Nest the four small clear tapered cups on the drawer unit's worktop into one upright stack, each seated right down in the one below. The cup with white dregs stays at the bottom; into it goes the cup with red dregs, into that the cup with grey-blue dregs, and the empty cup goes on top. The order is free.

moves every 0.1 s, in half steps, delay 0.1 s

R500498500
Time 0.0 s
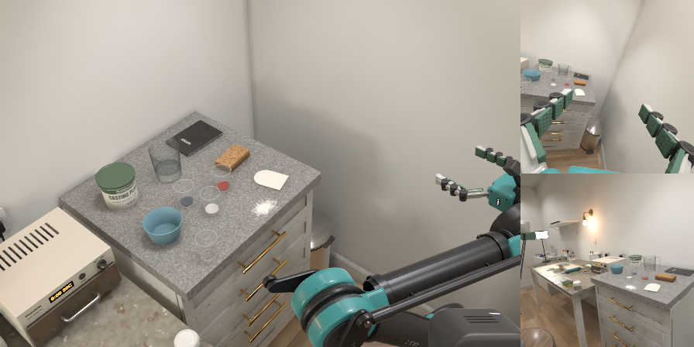C541 R602691469445513583582488556116

R488502507498498499500
R467510517495498497500
R452514525494496494500
R444516530493496493500
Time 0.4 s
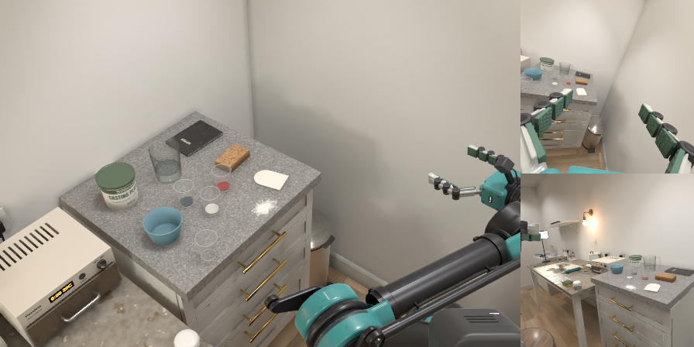C541 R597692472444516581581488558116

R444516530493496493500
R444518530493496493500
R452516525494496494500
R472506513
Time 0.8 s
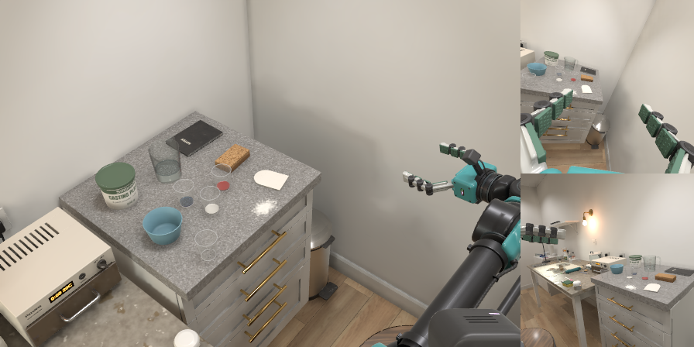C541 R585696479442523578578487562116

R493500503498500499500
R500498500
hold
hold
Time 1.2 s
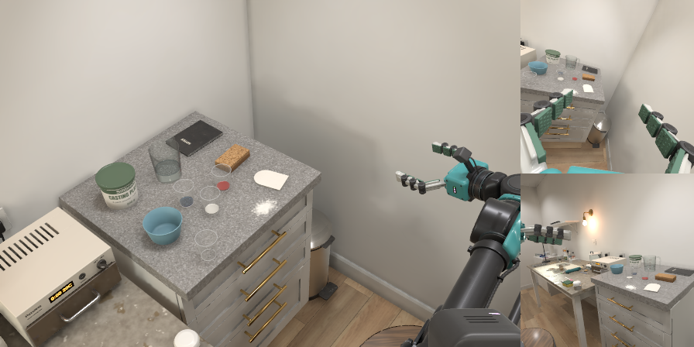C541 R583697480442525577577487562116

hold
hold
R501498498
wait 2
R510498521500486500500
R515500546500474500500
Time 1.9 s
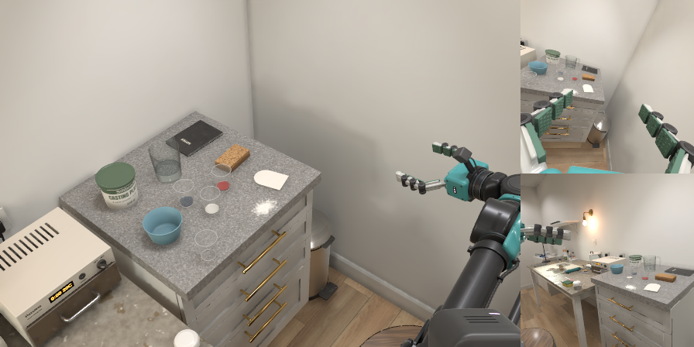C541 R583697480442525577577487562116

R503506567500468500500
R478514576500464500500
R450520577497466498500
R431526570494472494464
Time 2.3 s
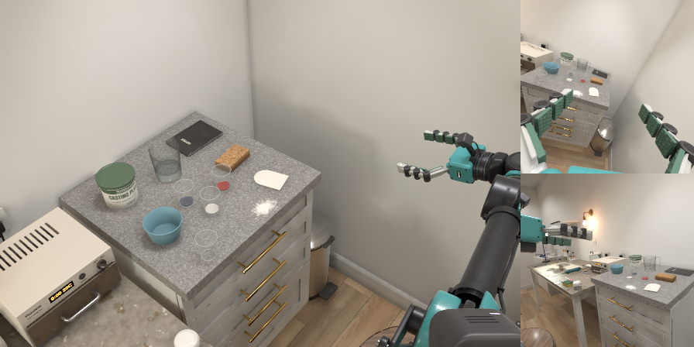C541 R582699493426524562561487578116

R419528559492478490500
R412526552489482488500
R408526547490488486500
R408528544490494486500
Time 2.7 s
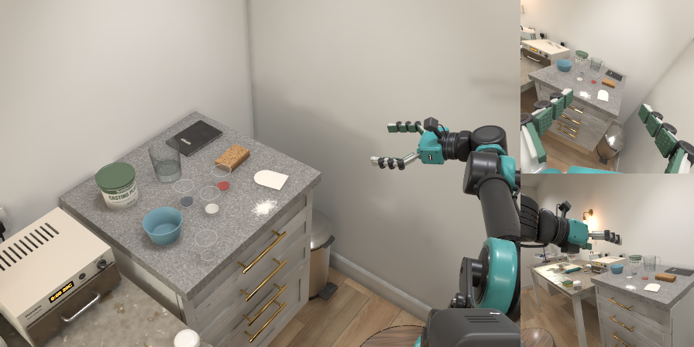C541 R566705507417532546545489589113

R408528540490498486500
R407526538491498484500
R406524536491500484500
R404524535490502486500
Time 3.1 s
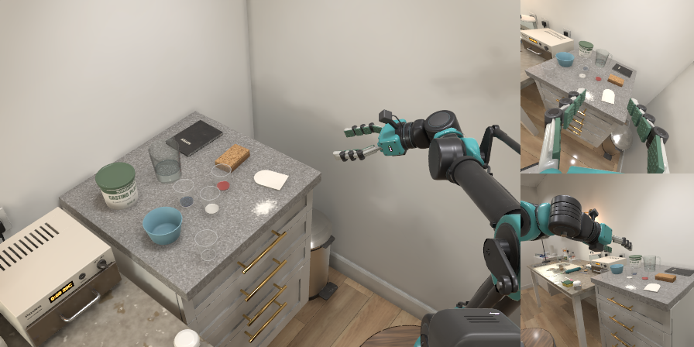C541 R545712517420544540540491591080

R406526533490502486500
R404526535490502486500
R404524535492502487500
R404524535493502486500
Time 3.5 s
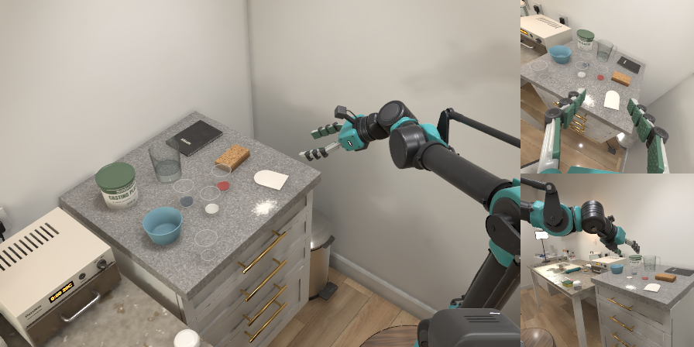C541 R524718525425556537540494591080

R407524534491502484500
R406524533490502486500
R404524535492504487500
R406526536492504487500
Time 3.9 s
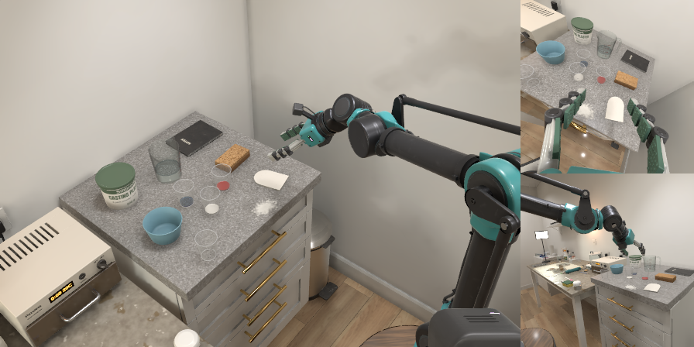C541 R503725533433566534541495591080

R407530534490502486500
R408534532490500486500
R411540532492502487500
R417544531492502487500
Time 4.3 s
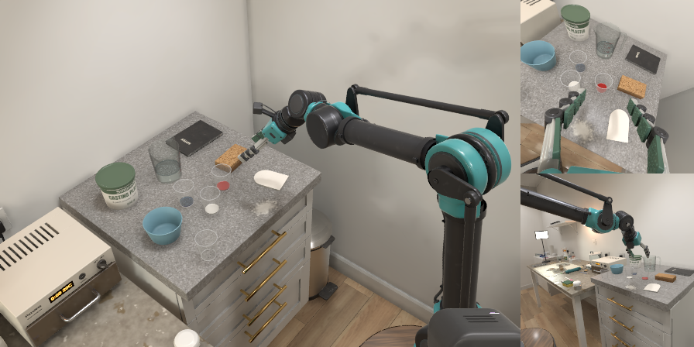C541 R482732541441575530542497591080

R423546528492502487500
R436546524492502487500
R456536516492500490500
R474522509494500494500
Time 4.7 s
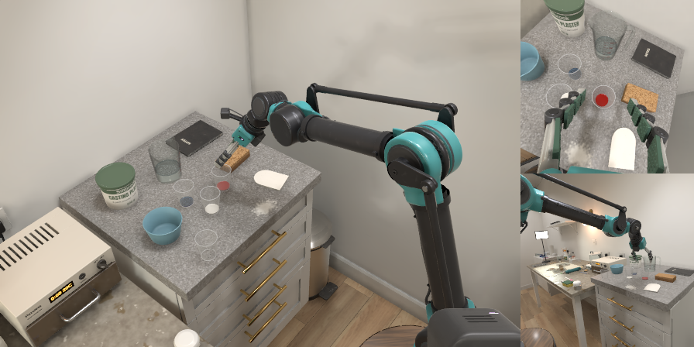C541 R465743548450583525543499590080

R489508502
R498498499
hold
hold
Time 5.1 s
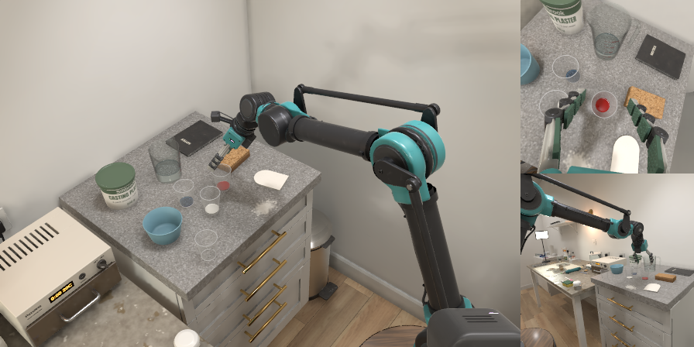C541 R461747549452585523543500590080

hold
hold
hold
R504494498
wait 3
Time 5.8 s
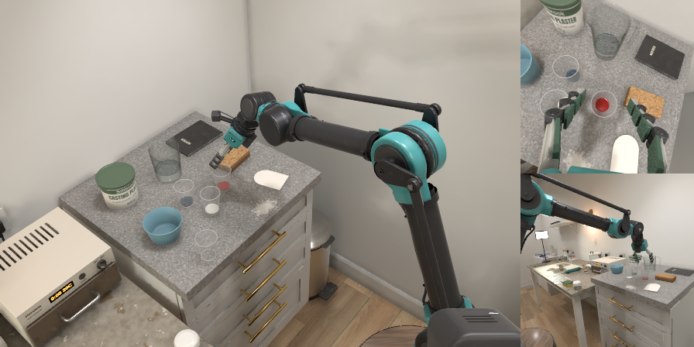C541 R462746549452585523543500590080

R501512498
R502530497
R502538497
R505540496
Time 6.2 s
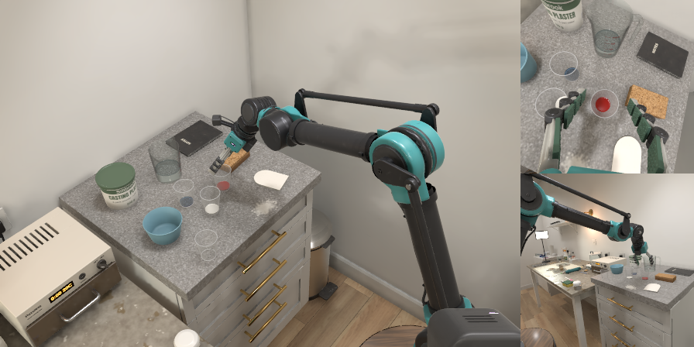C541 R462751549452584523544500590080

R505530496
R502516497
R501506498
hold
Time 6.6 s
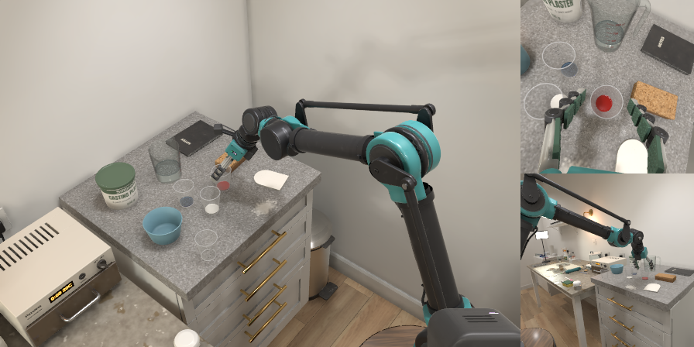C541 R462757548452584523543500590080

hold
R501496498500500500476
hold
hold
hold
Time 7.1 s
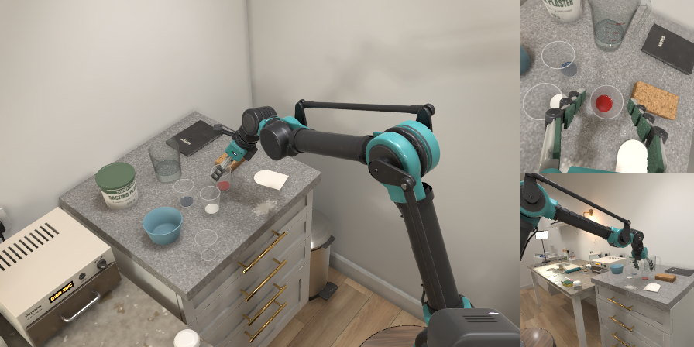C541 R462757548452585523543500590076

hold
hold
hold
hold
R502472497
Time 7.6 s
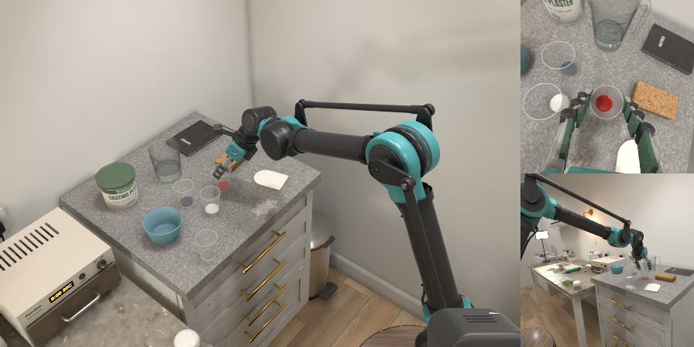C541 R462757548452585523543500590056

R502446494
R498424484
R495412472
R486426445500498500500
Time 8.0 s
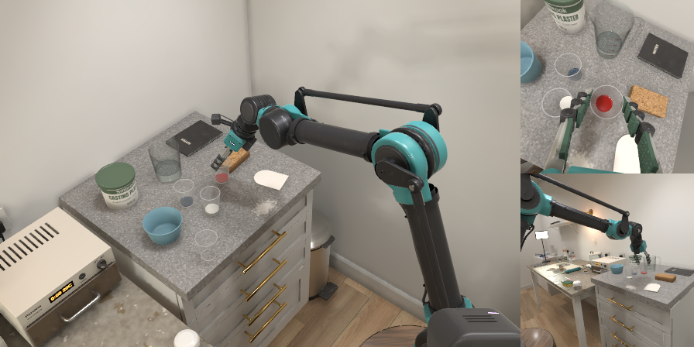C541 R461745546452585523543500590056

R480452419
R477476409
R479490416
R485498439
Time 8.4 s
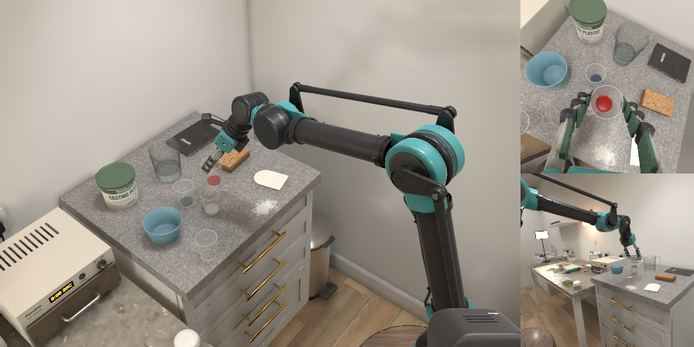C541 R457737530452585523543500590056

R493500464
R497498483500498500500
hold
hold
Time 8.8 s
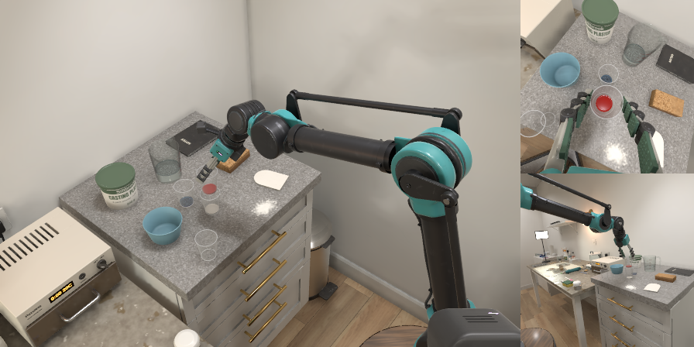C541 R455737523452585523542500591056

hold
R503514499
R503534499
R501544498
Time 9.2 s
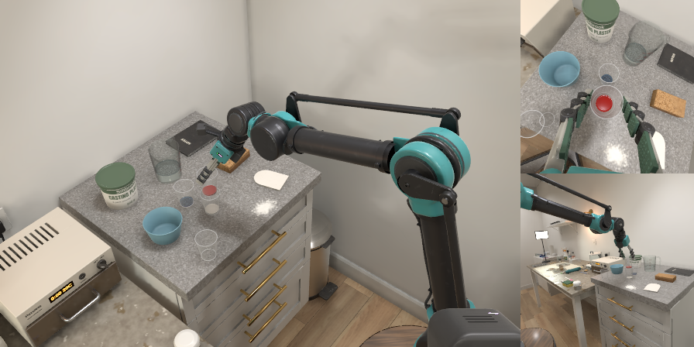C541 R455740523452585522542500591056

R502544497
R502534497
R501520498
R501510498
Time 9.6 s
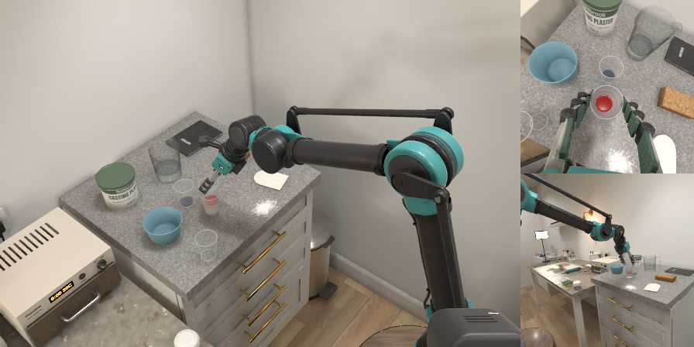C541 R455749523452585523542500591056

R503506499500500500524
R503502499
hold
hold
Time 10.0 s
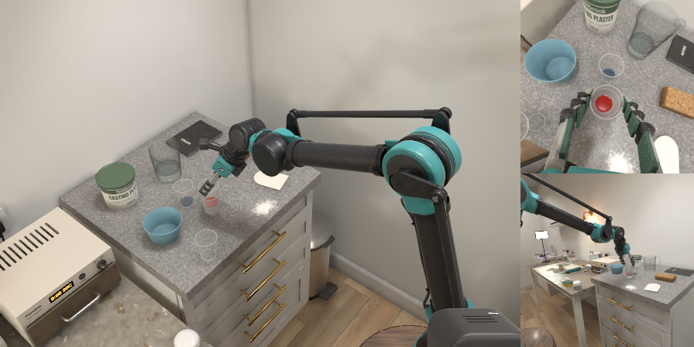C541 R455750523452585523542500591056

hold
hold
hold
hold
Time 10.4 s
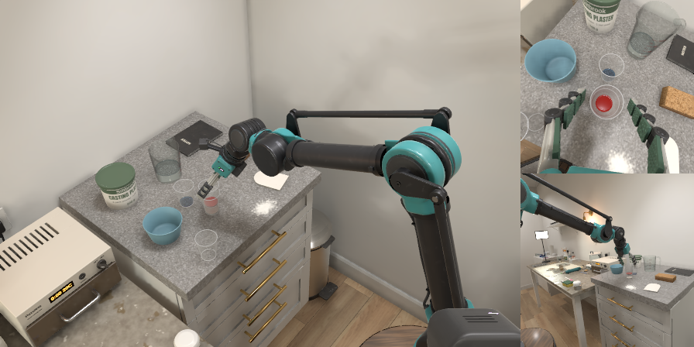C541 R455750523452585522542500591080

hold
hold
R498474499
R491456503
R460472516500496500500
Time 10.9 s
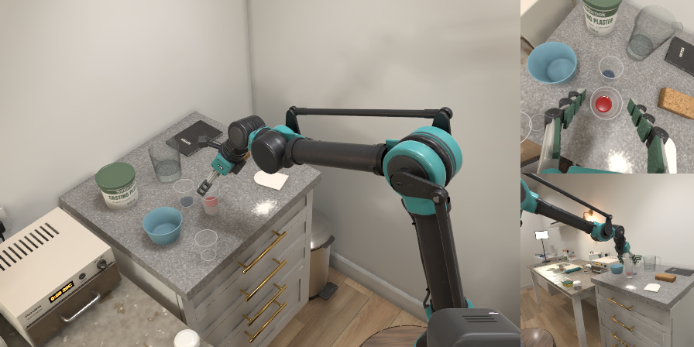C541 R454747523452585522542500591080

R429500530502492501500
R422518534501492503500
R432520529501494503500
R455514520501496503500
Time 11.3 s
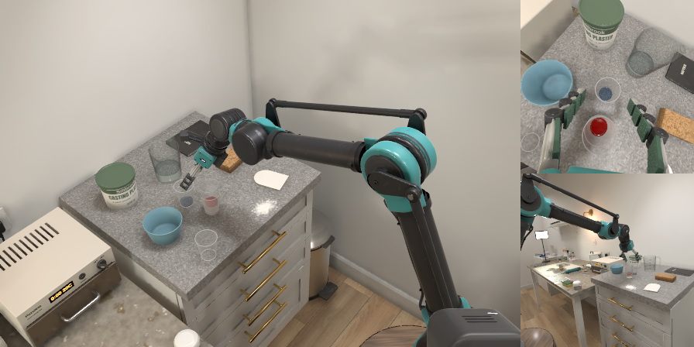C541 R440748530451585520538500593080

R474508509
R491500503
hold
R503496499
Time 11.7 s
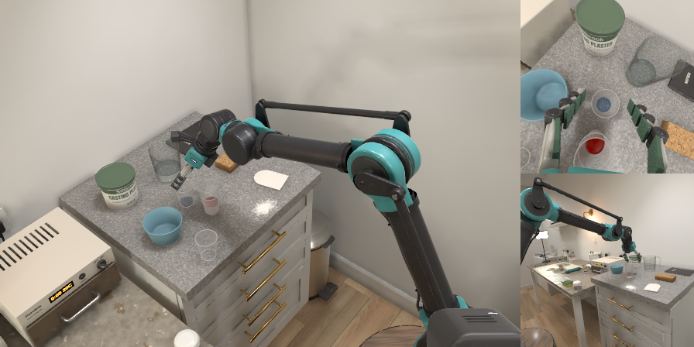C541 R434750532450584520537500593080

hold
R503500499
R503516499
R503532499
R503532499
